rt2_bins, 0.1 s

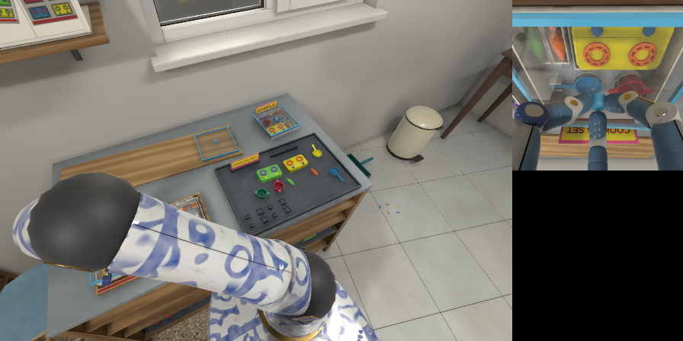R 423 370 85, 37 -2 -93, 49 86 18, 10, tips 0 -14 146, 13 8 146, -8 5 144. Base. Camera 8 117 781, 55 -27 -79, -44 -90 0

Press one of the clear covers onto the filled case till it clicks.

0 128 130 126 124 122 129 255 128 128 128 127 127 127 129 127 128 128 128 128
